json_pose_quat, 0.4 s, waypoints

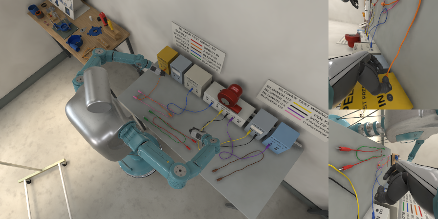R 378 -422 137, 58 27 -77, -42 91 0, 13, tips 17 27 106, 18 66 108, 7 44 74. L 581 122 61, 61 0 -79, 0 100 0, 13, tips 17 -27 106, 17 -67 108, 6 -43 74. Base. Camera 28 -630 1358, 23 36 -91, 69 -71 -11
{"right": {"position": [0.378, -0.422, 0.137], "rotation": [0.334, -0.202, 0.918, 0.075], "gripper": 0.013, "thumb": [0.017, 0.027, 0.106], "index": [0.018, 0.066, 0.108], "middle": [0.007, 0.044, 0.074]}, "left": {"position": [0.581, 0.122, 0.061], "rotation": [0.323, 0.000, 0.946, 0.002], "gripper": 0.013, "thumb": [0.017, -0.027, 0.106], "index": [0.017, -0.067, 0.108], "middle": [0.006, -0.043, 0.074]}, "base": [0.000, 0.000, 0.000]}

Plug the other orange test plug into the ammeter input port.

{"right": {"position": [0.378, -0.422, 0.138], "index": [0.017, 0.067, 0.108]}, "left": {"position": [0.526, 0.083, 0.085], "rotation": [0.322, 0.116, 0.939, -0.038], "thumb": [0.017, -0.027, 0.107], "index": [0.018, -0.068, 0.107]}}
